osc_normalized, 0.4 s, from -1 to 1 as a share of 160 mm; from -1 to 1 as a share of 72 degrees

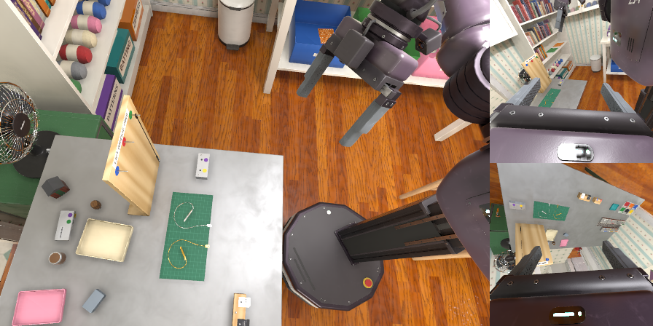R 325 -288 514, 52 25 -82, 2 95 30, 110. L 307 167 483, -3 -97 -24, -94 11 -33, 110. Base. Camera 564 -141 882, -23 -30 -93, -91 41 9

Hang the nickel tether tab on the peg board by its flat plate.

[0.062, -0.015, -0.044, -0.008, -0.005, -0.007, -0.27, 0.004, -0.019, 0.001, 0.000, 0.000, 0.000, -1.00, 0.000, 0.000, 0.000]
